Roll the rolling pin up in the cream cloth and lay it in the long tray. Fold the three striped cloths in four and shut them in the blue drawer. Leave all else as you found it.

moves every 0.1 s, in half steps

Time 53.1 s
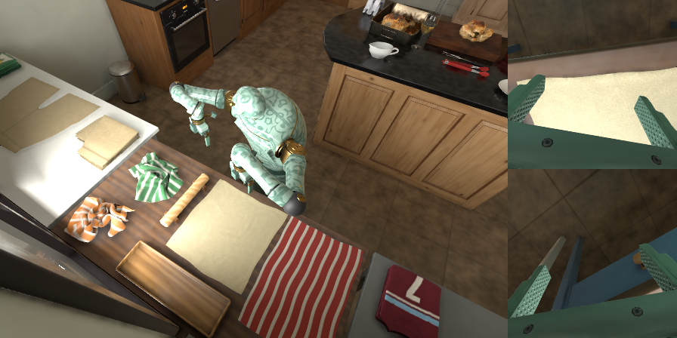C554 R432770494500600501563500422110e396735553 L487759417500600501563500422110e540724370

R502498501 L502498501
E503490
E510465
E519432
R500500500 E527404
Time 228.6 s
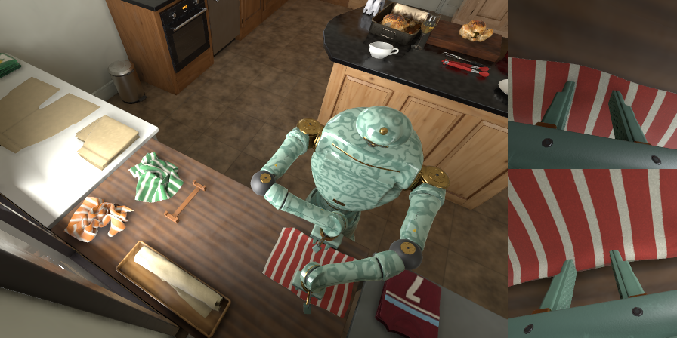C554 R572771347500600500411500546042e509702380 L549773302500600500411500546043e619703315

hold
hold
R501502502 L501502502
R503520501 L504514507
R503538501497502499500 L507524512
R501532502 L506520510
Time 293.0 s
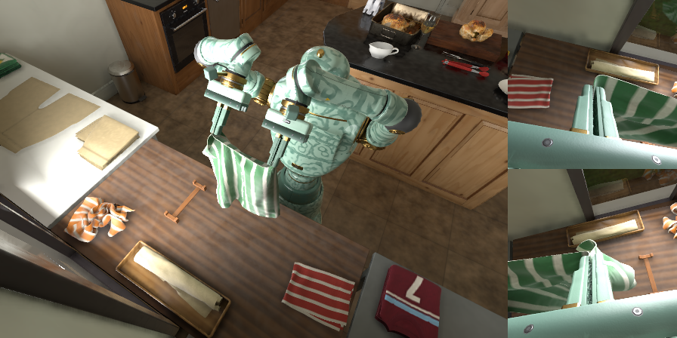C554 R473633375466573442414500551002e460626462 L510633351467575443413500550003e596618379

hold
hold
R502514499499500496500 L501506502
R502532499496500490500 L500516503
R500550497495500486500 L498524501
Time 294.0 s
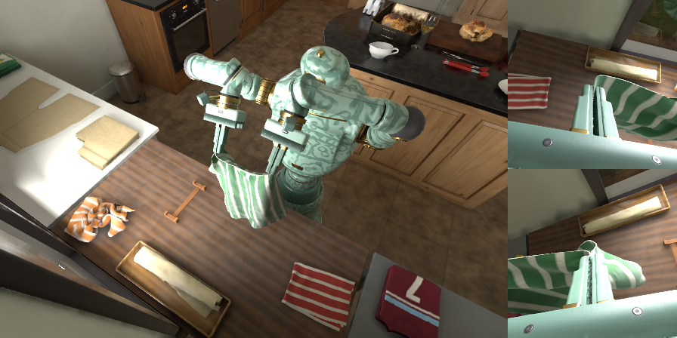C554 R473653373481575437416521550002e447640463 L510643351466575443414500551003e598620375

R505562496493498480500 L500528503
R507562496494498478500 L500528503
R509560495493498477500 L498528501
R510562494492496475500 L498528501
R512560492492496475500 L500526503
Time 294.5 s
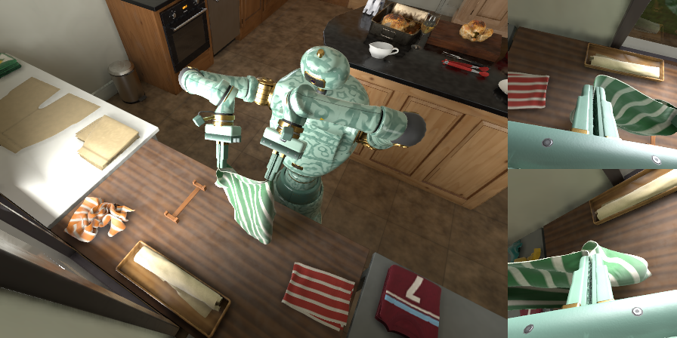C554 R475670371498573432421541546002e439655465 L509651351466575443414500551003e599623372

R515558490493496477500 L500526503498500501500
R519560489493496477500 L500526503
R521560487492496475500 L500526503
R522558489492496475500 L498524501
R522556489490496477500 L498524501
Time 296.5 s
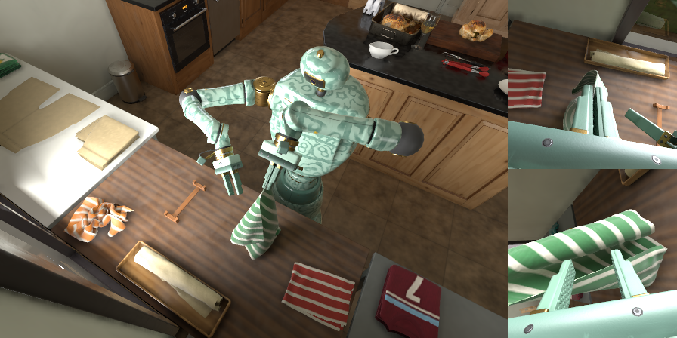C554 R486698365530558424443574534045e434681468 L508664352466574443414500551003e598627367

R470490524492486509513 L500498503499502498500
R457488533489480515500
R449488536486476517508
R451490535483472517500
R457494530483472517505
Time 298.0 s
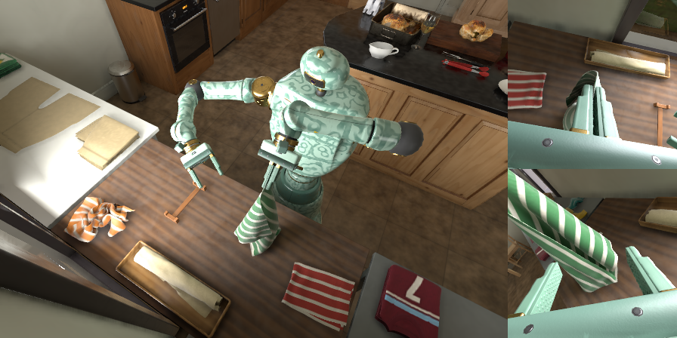C554 R463701380552535422416539462079e435691495 L508664352466574442414501552003e598627368

R491538508473480518500
R491544508473482518500
R492550507475482517500
R494554505475480517505
R497556503473480518500e507532486
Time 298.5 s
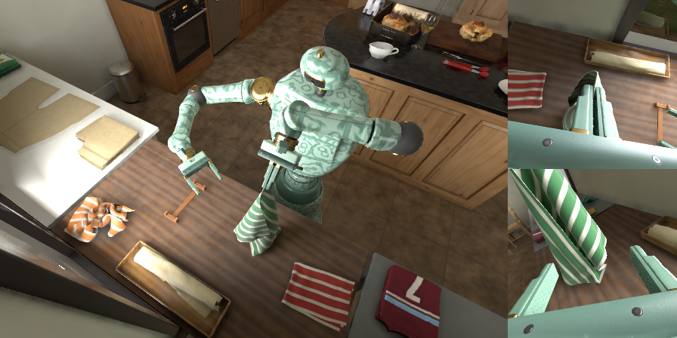C554 R460714382562525425421512439089e436699495 L508664352466574442414501552003e598627368

R498558501475482517500
R500546500481486514500
R500532500487490509500
R501514502
R501504502
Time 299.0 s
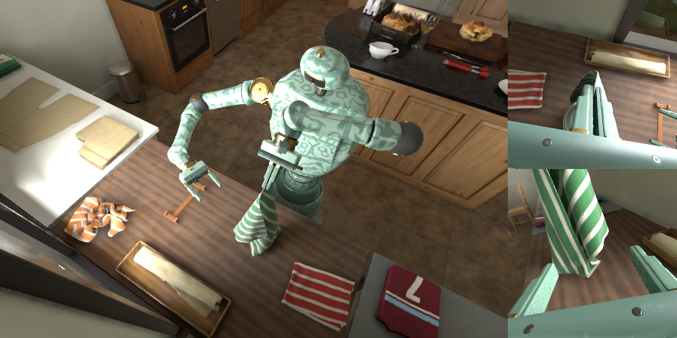C554 R460725382568520429428495430089e438706492 L508664352466574442414501552003e598627368

hold
hold
hold
hold
hold
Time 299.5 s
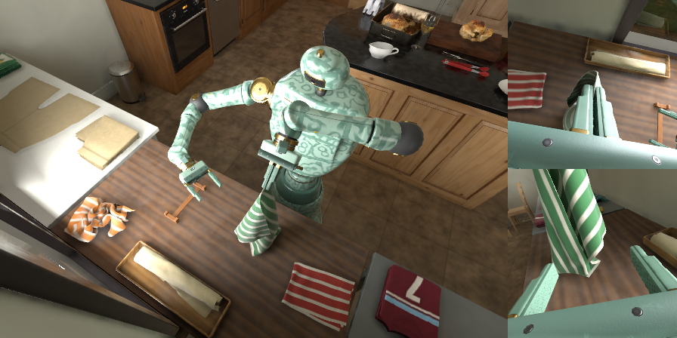C554 R459725382568520429428495430089e438706492 L508664352466574442414501552003e598627368

E502507
E508523
E513540
E513542
hold
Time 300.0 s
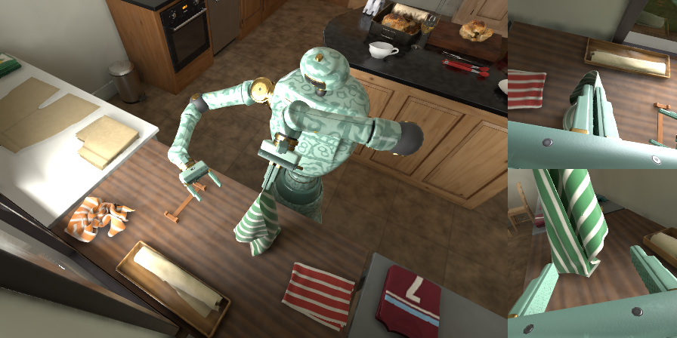C554 R459725382568520429428495430089e438706492 L508664352466574442414501552003e598627368

hold
hold
hold
hold
hold
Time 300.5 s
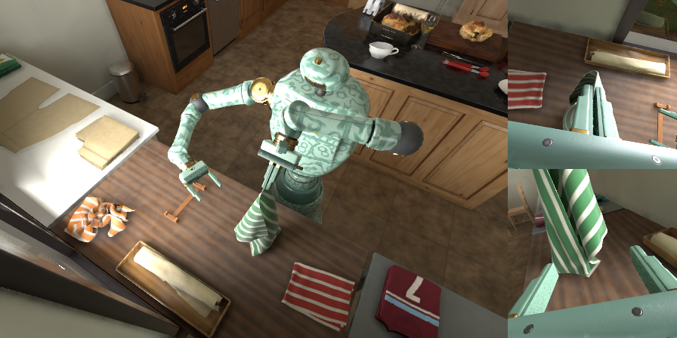C554 R459725382568520429428495430089e438706492 L508664352466574442414501552003e598627368

hold
hold
hold
hold
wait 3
L501494502500506500500
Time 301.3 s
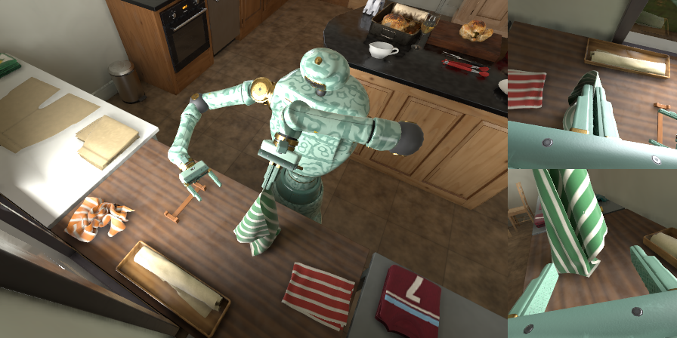C554 R459725382568520429428495430089e438706492 L508664352466574443415501552003e598627368

L500490500500514500500
L500486500502522499500
L499482498502526499500
L499482498500528497500
L498482501500530497500
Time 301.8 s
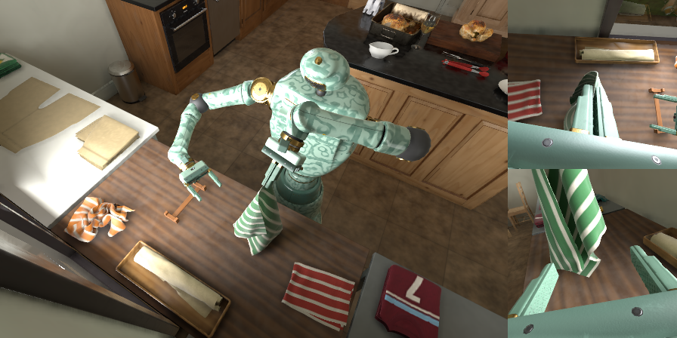C554 R459725382568520429428495430089e438706492 L508660351455575452428502569003e603629365

L498482501502530499500
L500482500502528499500
L498482501500528497500
L498482501500528497500
L498482501502528499500
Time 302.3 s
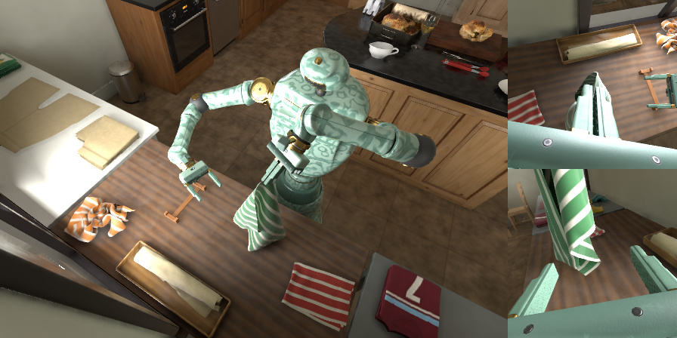C554 R459725382568520429428495430089e438706492 L507655352446577466449502586002e606632361

L500482500502528499500
L500482500502528499500
L501482502500528497500
L500482503500528497500
L501482502502528499500
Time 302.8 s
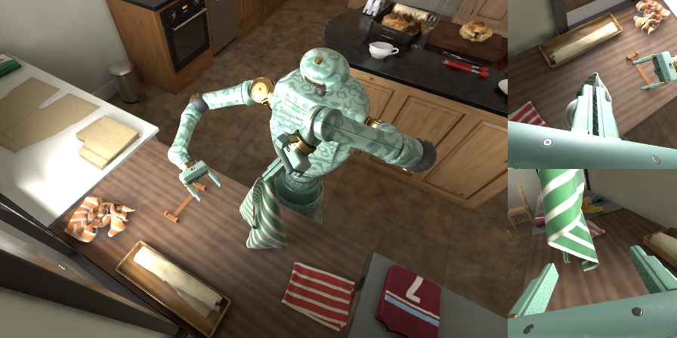C554 R459725382568520429428495430089e438706492 L507650352440578481472502596003e608634359

L501484502502528499500
L501482502500528497500
L501482502500528497500
L500482503500528497500
L501482502502528499500
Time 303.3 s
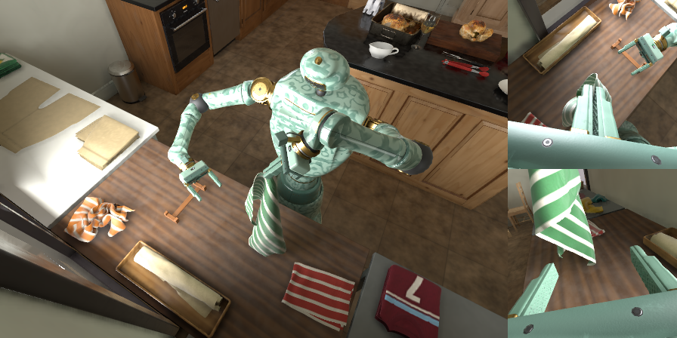C554 R459725382568520429428495430089e438706492 L507646352439579498498501600003e605635359

L501482502502528499500
L501482502500528497500
L502482503500528497500
L502482503500528497500
L504482502502526499500
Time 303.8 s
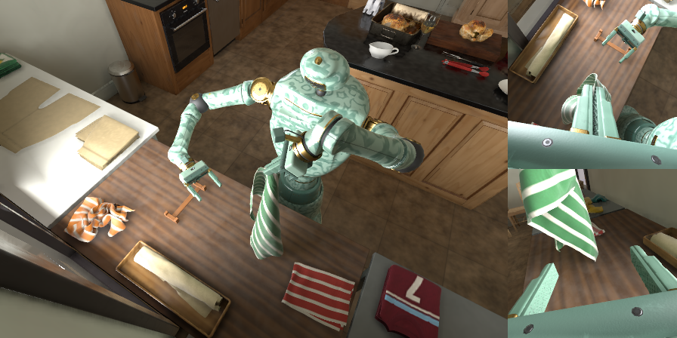C554 R459725382568520429428495430089e438706492 L507641352442580514524500597003e600635360

L503486500502522499500
L501492502499514498500
L501496502500506500500
L501496502500502500500
hold
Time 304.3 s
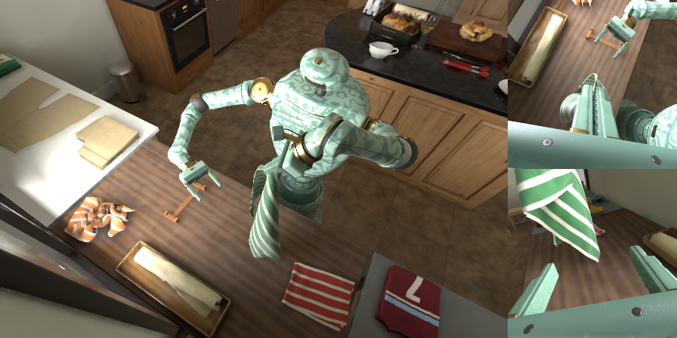C554 R460725382568520429428495430089e438706492 L507639352444581519532500595003e596634362

hold
L501500502
hold
hold
hold
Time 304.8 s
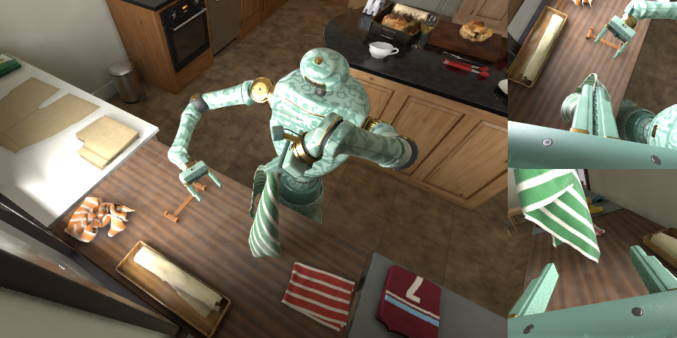C554 R460725382568520429428495430089e438706492 L507639352444581519532500595003e596634362

hold
hold
hold
hold
hold
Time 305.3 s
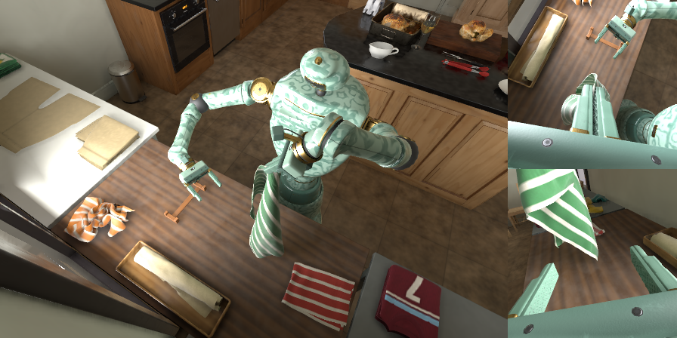C554 R459725382568520429428495430089e438706492 L507640352444581519532500595003e596634362

hold
hold
hold
hold
hold
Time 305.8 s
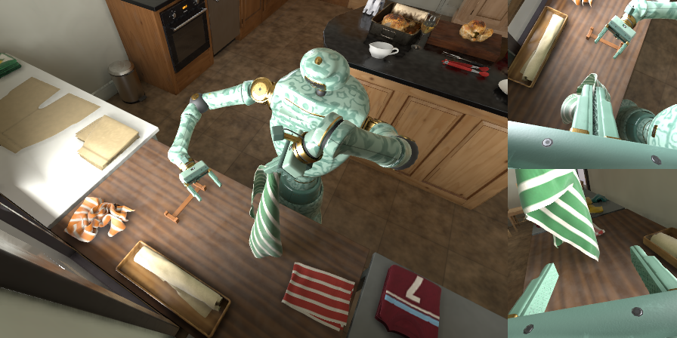C554 R459725382568520429428495430089e438706492 L507640352444581519532500595003e596634362

hold
hold
hold
hold
hold
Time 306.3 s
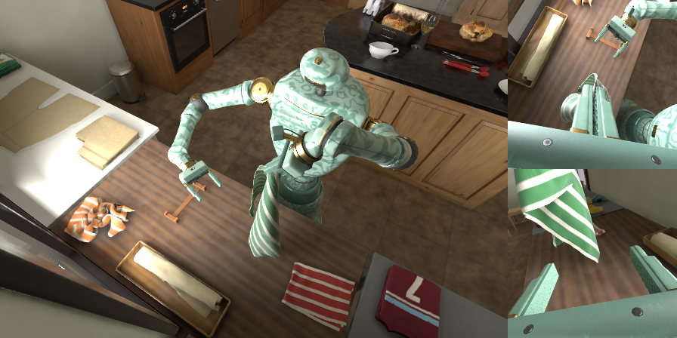C554 R459725382568520429428495430089e438706492 L507640352444581519532500595003e596634362

R514504512
R528512526499504498494
R541516539498506497500
R550520545498506497496
R556522542498506497500
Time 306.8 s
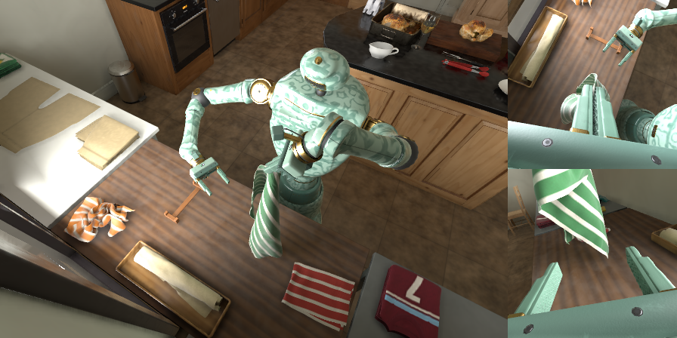C554 R469729391565518426425495434079e439705501 L507639352444581519532500595003e596634362

R558524538496508495495
R560524534496508495500
R562524530496508495493
R564526524497510492500
R567526514497512492493
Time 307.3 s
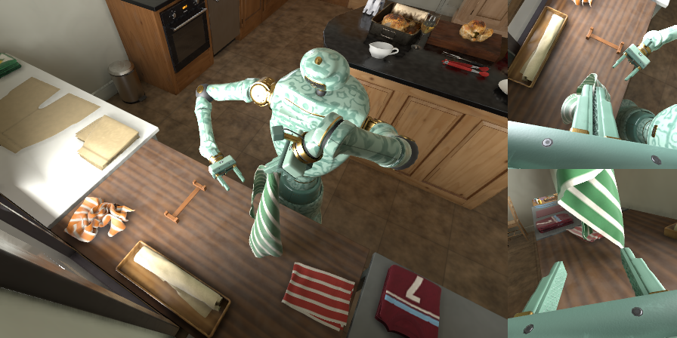C554 R486736398558512420419498441060e442706510 L507640352444581519532500595003e596634362

R567526498497512492500
R566524484495510494497
R564522468496508495500
R557518456499502498497
R548516445
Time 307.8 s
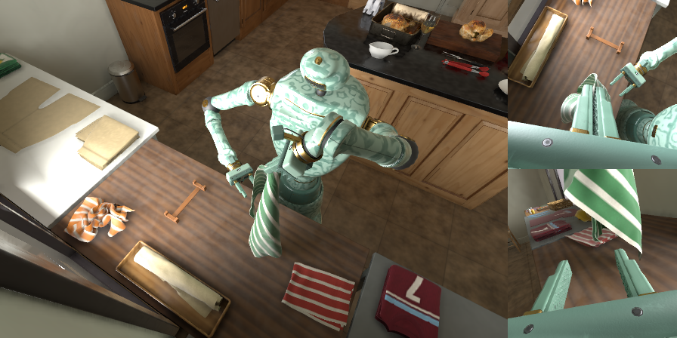C554 R502742391554507416416499446054e448721505 L507639352444581519532500595003e596634362

R542514440
R536510436
R531508435
R521506448
R511502466500502500497
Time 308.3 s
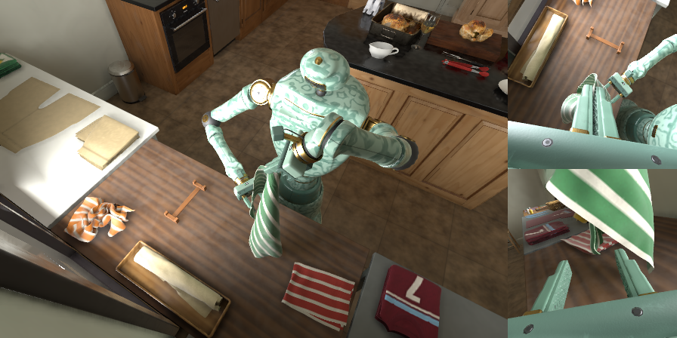C554 R510744375554507416416499446054e449728487 L507640352444581519532500595003e596634362

R505500483
hold
hold
hold
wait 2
R507498489503498500500
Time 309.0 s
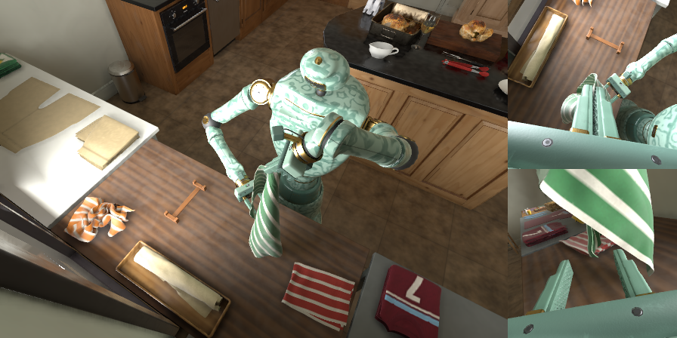C554 R510745374553508416415500447051e450729484 L507640352444581519532500595003e596634362

R516498478
R523500467
R526502465500500500497
R524502466
R521502468500500500493
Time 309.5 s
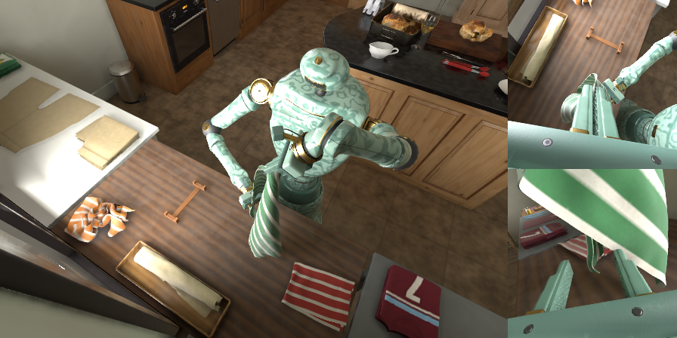C554 R516745365554508416416500446051e451730474 L507640352444581519532500595003e596634362

R516502475
R512502483
R507500492
hold
hold
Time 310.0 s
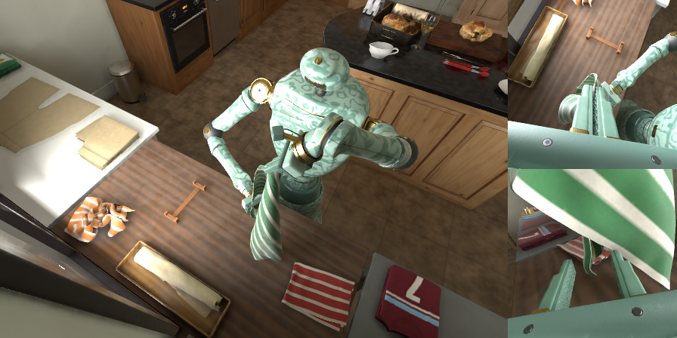C554 R518745361554508416416500446044e452730469 L507639352444581519532500595003e596634362

R500498500500500500482
hold
hold
R501500502
hold
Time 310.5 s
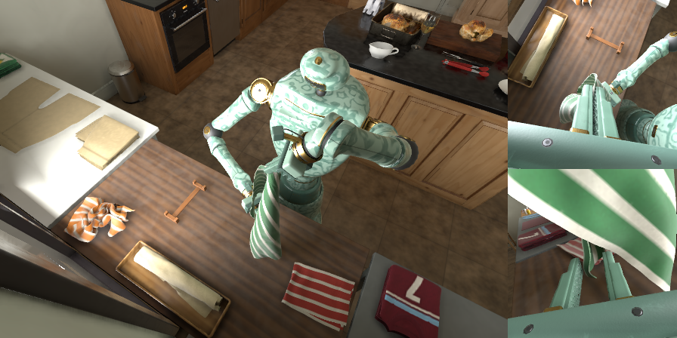C554 R518745361554508416416500446026e452730469 L507640352444581519532500595003e596634362

hold
hold
hold
hold
hold
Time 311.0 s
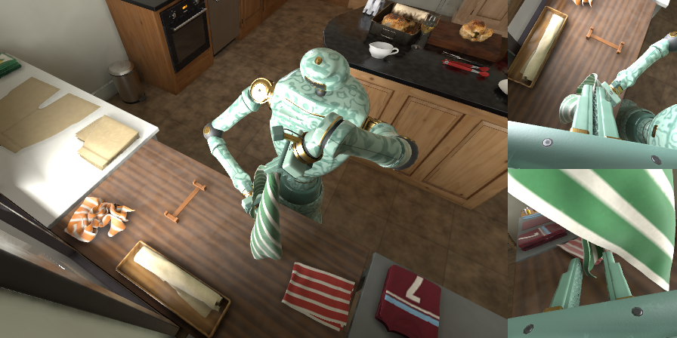C554 R518745361554508416416500446026e452730469 L507640352444581519532500595003e596634362

hold
hold
hold
hold
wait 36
R501498502500500500490
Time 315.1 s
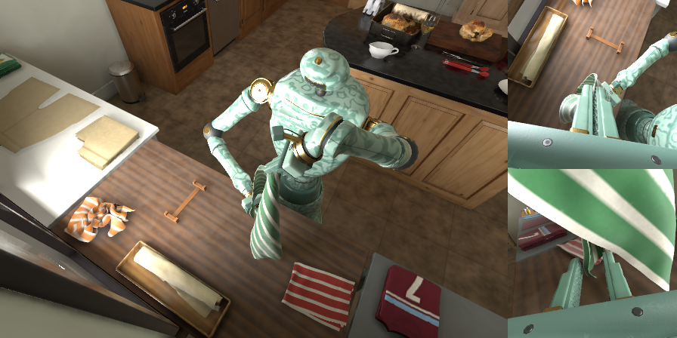C554 R518745361554508416416500446026e452730469 L507640352444581519532500595003e596634362

R501498502500500500490
R500500500500500500490
R500500500500500500493
R501498502500500500496
R501498502
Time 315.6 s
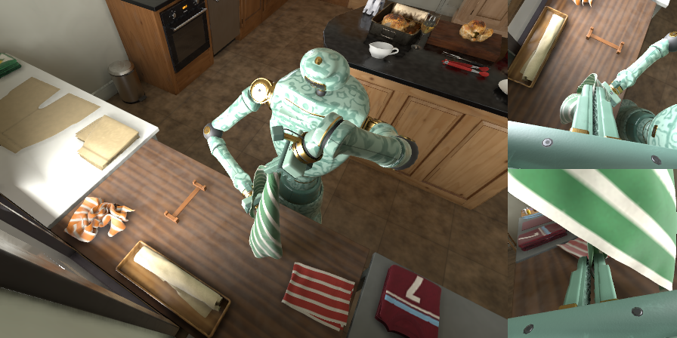C554 R518745361554508416416500446007e452730469 L507640352444581519532500595003e596634362

hold
R500500500500500500495
hold
hold
hold
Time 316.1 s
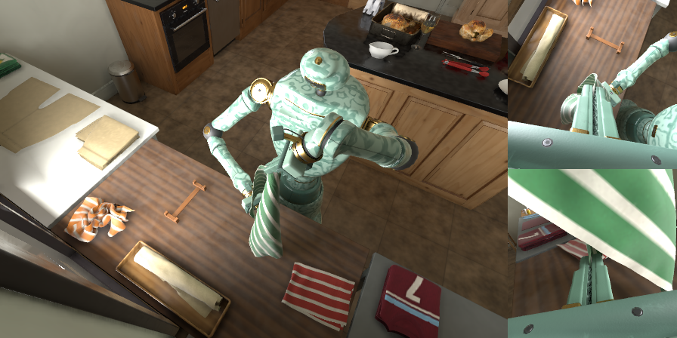C554 R518745361554508416416500446002e452730469 L507640352444581519532500595003e596634362

hold
hold
hold
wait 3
R501498507 L502498499500492500500
R500496513500498500500 L503500498499482498500
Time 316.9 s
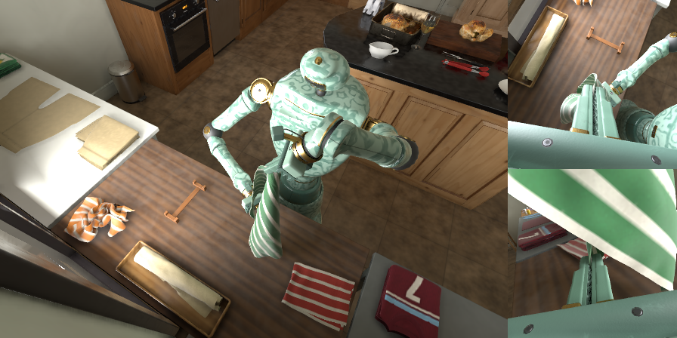C554 R518745361554508416416500446002e452730470 L507640352444581519532500595003e597634362

R498492517500496500500 L503500498500474497500
R496490521500496500500 L505500496500468497500
R494490522501496502500 L506500495499466496500
R493490523501496502500 L506500495499466496500
R490488523500494500500 L506500495500464497500
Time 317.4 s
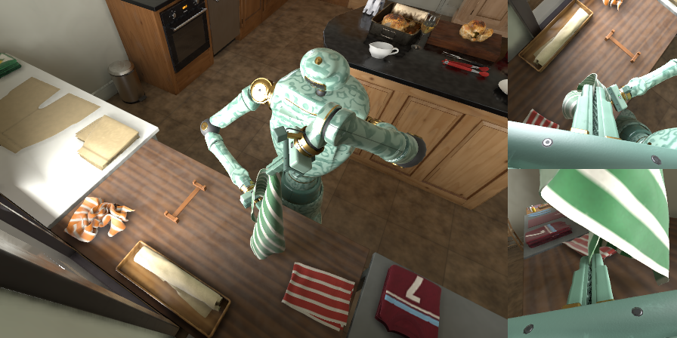C554 R517743367557510418418500443002e449727473 L508640351444583502502499600002e601632362

R490488523500494500500 L506502495499464498500
R489486521500494500500 L506502495499464496500
R486486521 L508502494499464496500
R483486521500496500500 L508502494499466496500
R483486521501494502500 L508502494500466497500
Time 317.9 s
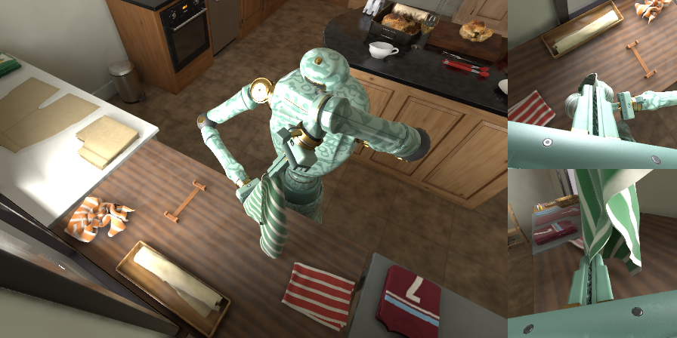C554 R513740373560510421420500440002e445722478 L510641349449584484470500595002e603628365

R480486520502494503500 L508502494502464496500
R479486522502496503500 L508504494503464495500
R474484523505496503500e477456516 L509506495505466493500
R473482524505494503500e475448514 L509506495505466493500
R471482525505494503500 L508508494505466493500
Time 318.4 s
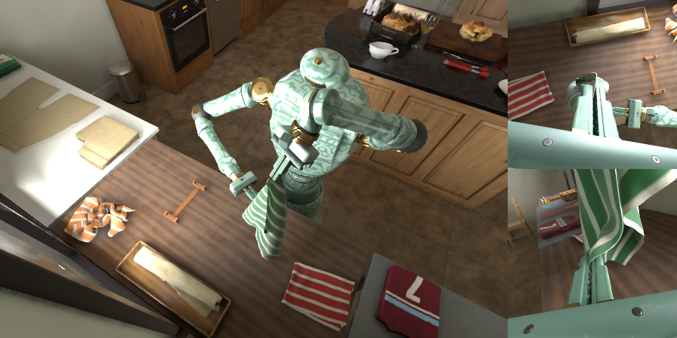C554 R507736378563514424423500436002e439711483 L512643347460587472441499581002e600625369

R468482525504496505500 L509510493505464496500
R467482526504496505500 L509510495505466496500
R465480527505494506500 L511512494505466493500
R465478527507494505500 L511512494505466493500
R464478526505494503500 L511512494505466493500
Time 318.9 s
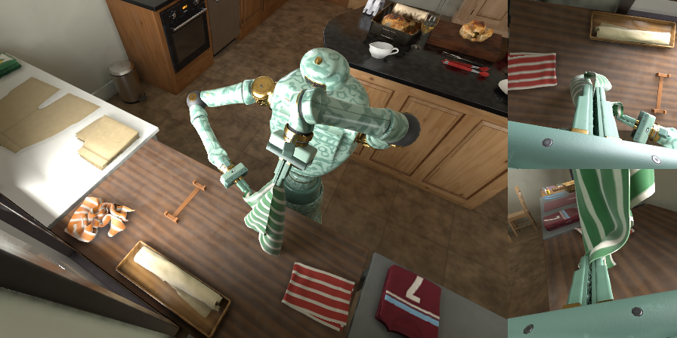C554 R498731385566521427426500433002e436699490 L514646345475591466418499558002e595623372

R466476524505496503500 L511512494506466495500
R464476523505496506500 L512512496505466496500
R464476523507496509500 L515514496506466498500
R468476520507498512500 L513514495506468501500
R481484512505498509500 L508508497504480502500
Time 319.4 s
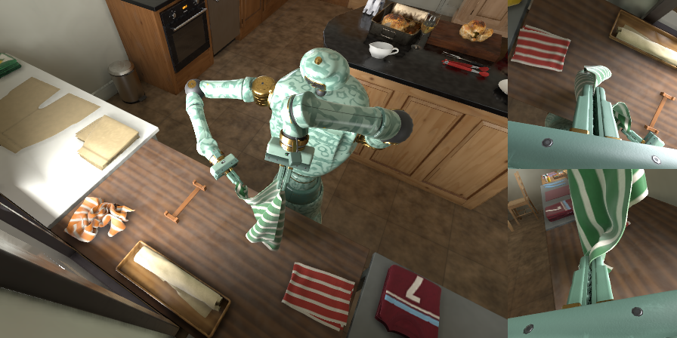C554 R488725391566529431428499431002e435689497 L517650343488593465405498530003e592623374

L503502500503492500500
hold
hold
hold
R486486508505500509500 L509508498502486503500
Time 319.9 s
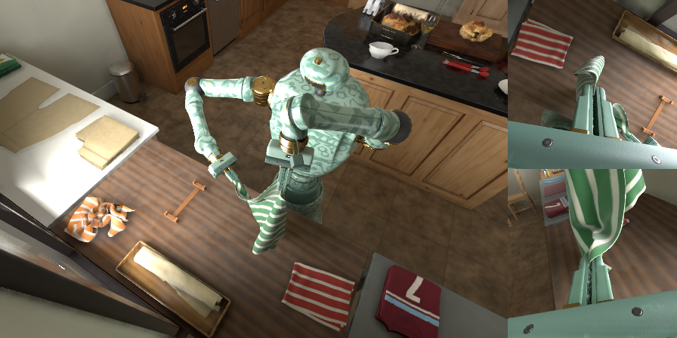C554 R487724392566530431428498430002e435688497 L518650343489593466404498527003e591623374

R468472515508498517500 L515516496507472505500
R458466518510498520500 L518520494508466507500
R457464516510500520500 L518522494509466508500
R460462514510500520500 L518522494511468507500
R460462514510498520500 L519522492509466505500
